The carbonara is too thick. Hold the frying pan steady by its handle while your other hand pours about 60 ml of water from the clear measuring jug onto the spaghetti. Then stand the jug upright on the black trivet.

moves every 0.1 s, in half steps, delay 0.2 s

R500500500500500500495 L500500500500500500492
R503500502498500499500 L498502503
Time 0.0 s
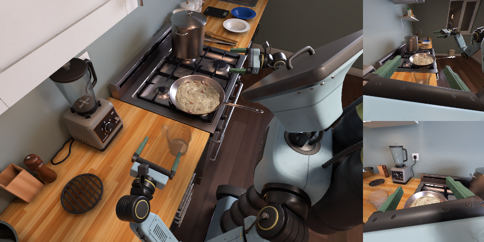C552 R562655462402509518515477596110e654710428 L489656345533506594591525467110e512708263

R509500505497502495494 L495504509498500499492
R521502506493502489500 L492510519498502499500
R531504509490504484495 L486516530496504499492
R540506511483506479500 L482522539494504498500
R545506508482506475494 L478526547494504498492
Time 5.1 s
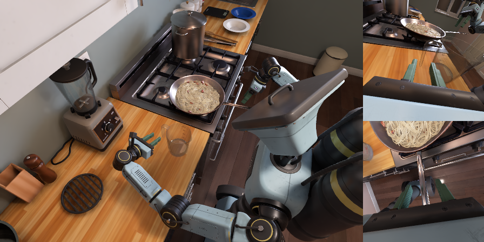C552 R591708448464593494542522588060e668704446 L476719397558531575580496440033e500716308

R481540495498502496500 L522526530499494502500
R475552493498500496494 L530528542499496502500
R477554494498500496500 L531522545
R482550493498502496494 L529520541
R487536494 L520514529
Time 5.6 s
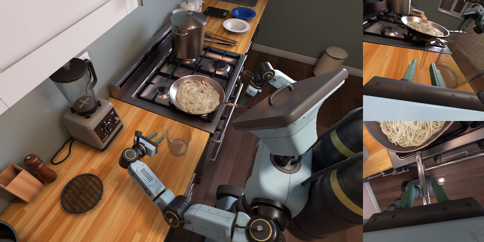C552 R586717447467594492544523587046e668704446 L481724404555531577582497443033e503720309

R492522497500500500500 L513508518
R497510500 L505504509
hold
R500500500
R500500500500500500492
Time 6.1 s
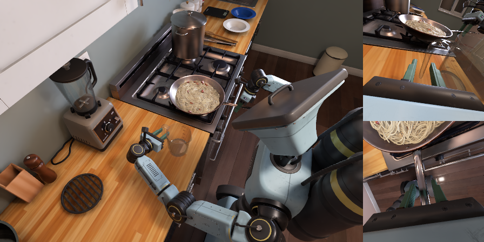C552 R583725446468594492544523587040e669704445 L486727411555531577582497443033e506721314

hold
R500500500
hold
R500500500500500500468 L500500500500500500467
hold
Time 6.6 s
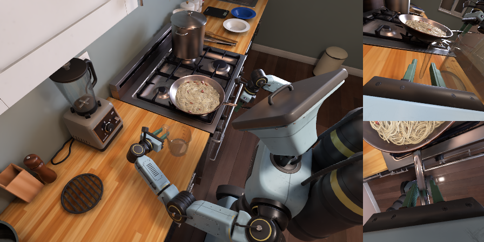C552 R583725446468594492544523587032e669704445 L486727411555531577582497443033e506721314

hold
hold
L500498500
L500492500
L500482500
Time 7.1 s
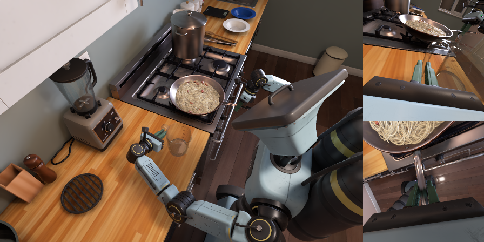C552 R583725446468594491545523586019e669704445 L486727411555531577582497443009e506721314

L500468500
L500460500500500497500
L500464500
L502470501
L502480501
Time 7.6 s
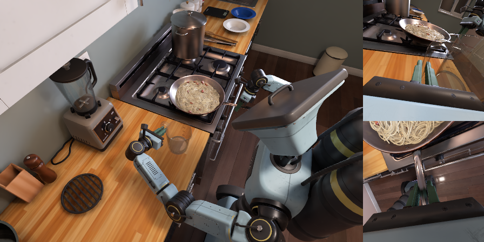C552 R583725446468594491545523586019e669704445 L486720411555531577582497443009e505719314

hold
hold
L495492509498496499500
L494484521498492499500
L496468537498486499500
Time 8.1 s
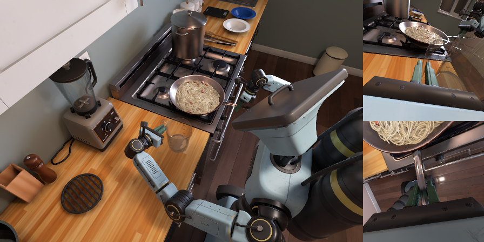C552 R583725446468594491545523586019e669704445 L486717411555531578582497443009e504718314

L500452551498480499500
L510438562498478499500
L519432569500478500500
L522432569504478508500
L522436566506480515500
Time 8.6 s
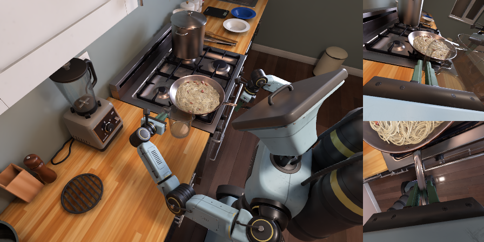C552 R583725446468594491545523586019e669704445 L487705424541531585590497457009e505714319

R500500500 L516444557507482523500
L510452549508484529500
L504458539509488530500
L503466535508490529500
L502470532508490529500
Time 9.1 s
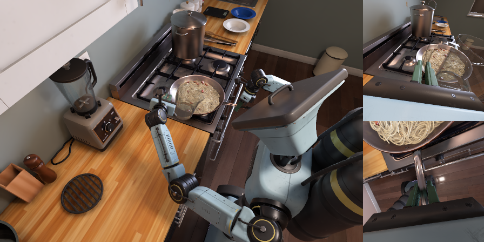C552 R583725446468594491545523586019e668704445 L491689440519531593595519474009e507707327

L499472530506488531500e501480511
L499472527505490532500e501478511
L497474526503490531500e504478514
L496476525505490529500e506482512
L494478523505490529500
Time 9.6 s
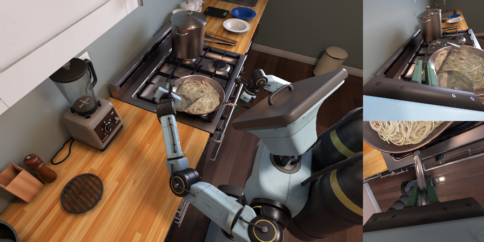C552 R583725446468594491545523586019e668704445 L492681449500528596586549486009e509702331

L494480523503488531500
L495482522502488530500
L492486519500488526500
L489490517499488520500
L489496514500490516500
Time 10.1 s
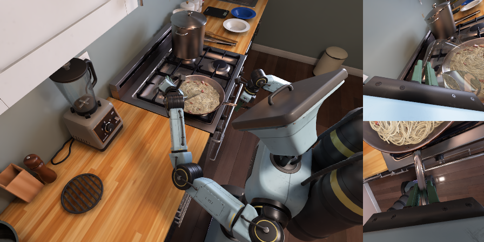C552 R583725446468594491545523586019e668704445 L490676455482521596568573496009e511697335

L488498511500490510500
L491500508499492504500
L493502505499494502500
hold
hold
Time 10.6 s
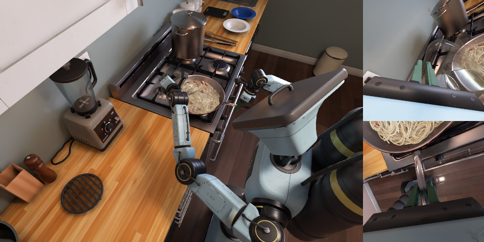C552 R583725446468594491545523586019e668704445 L487675459471519594559581502009e514695339

L500498500503500500500
hold
hold
hold
hold
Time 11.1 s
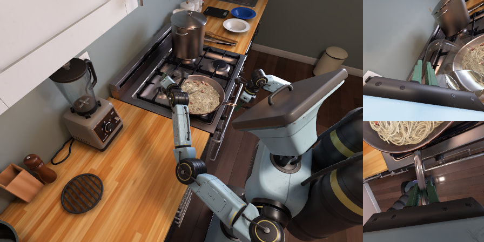C552 R583725446468594491545523586019e668704445 L487675459470518594559581503009e515695339

hold
hold
hold
hold
hold
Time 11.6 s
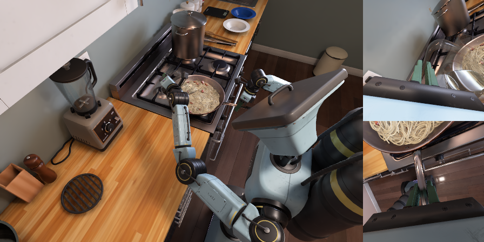C552 R583725446468594491545523586019e668704445 L487675459470518594559581503009e515695339

L507498501499500507500
L516496502499500517500
L522496505498500522500
L523496503498500522500
L523500503498500522500
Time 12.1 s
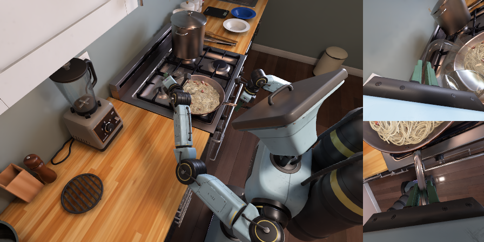C552 R583725446468594491545523586019e668704445 L489675459468516594551586503009e515696339

L522500502499502520500
L522498502499502517500e498504496
L517498501499500514500e498502496
L514494501500500513500
L512492502500500510500
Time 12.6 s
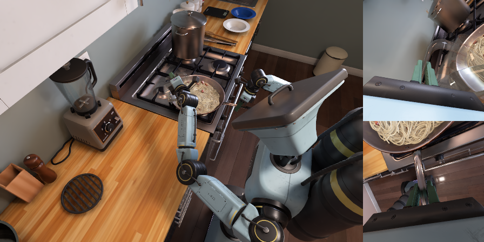C552 R583725446468594491545523586019e668704445 L495675460466511593534594501009e515698339

L510492500
L506492499500500503500
L503496500
hold
L500500500500500500500
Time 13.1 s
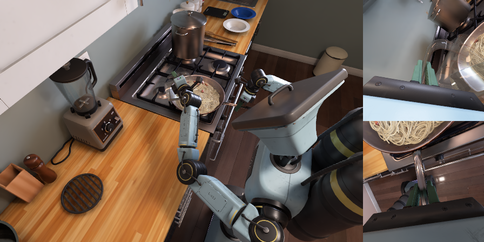C552 R583725446468594491545523586019e668704445 L498673460465509593527596501009e515698339

hold
L500498500
hold
hold
hold
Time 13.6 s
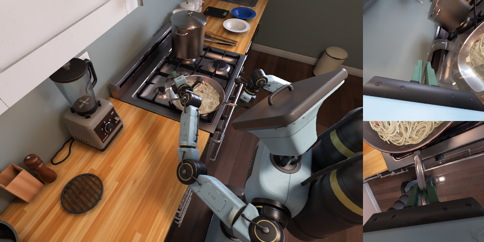C552 R583725446468594491545523586019e668704445 L498673460465508593527596501009e516698339

hold
hold
hold
hold
hold
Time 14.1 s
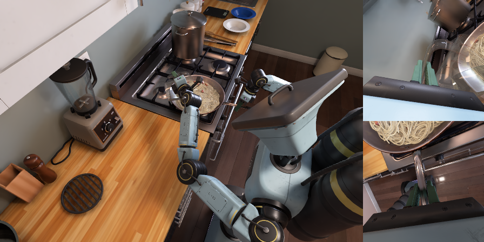C552 R583725446468594491545523586019e668704445 L498673460465508593527596501009e516698339

L498500499
L493506499501500496500
L486510499502500488500
L478506498501500480500
L473502496502500476500
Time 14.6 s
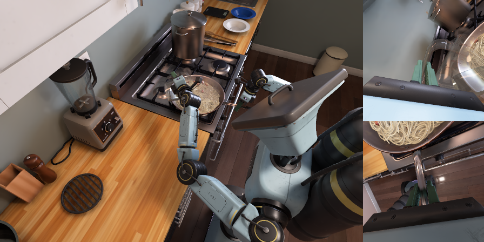C552 R583725446468594491545523586019e668704445 L497674460466509593530596502009e515698339

L470498496502500471500
L471500498502498471500
L484500498501500483500
hold
L498498499
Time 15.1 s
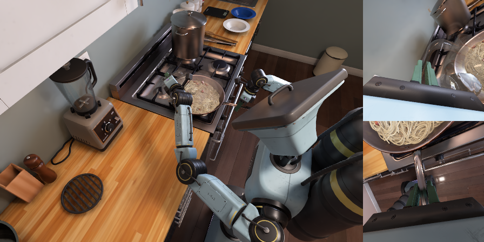C552 R583725446468594491545523586019e668704445 L489675460469516594552586503009e515696340

hold
hold
hold
L500500500501500498500
hold
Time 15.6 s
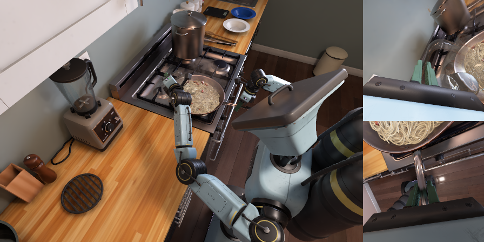C552 R583725446468594491545523586019e668704445 L489675459469516594552586502009e515696339

hold
hold
hold
hold
hold
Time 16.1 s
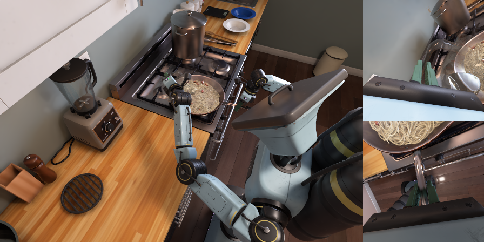C552 R583725446468594491545523586019e668704445 L489675460469516594552585503009e515696339

hold
hold
hold
hold
hold
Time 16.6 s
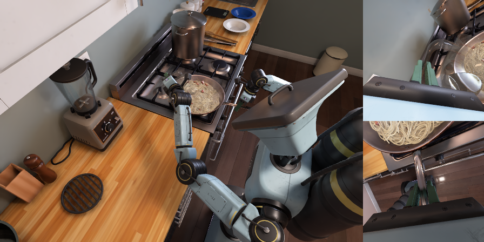C552 R583725446468594491545523586019e668704445 L489675460469516594552585503009e515696339

L498498499
L489498488501496496500e489498491
L477498474500494490500
L461498453501492483500
L446500436503488474500
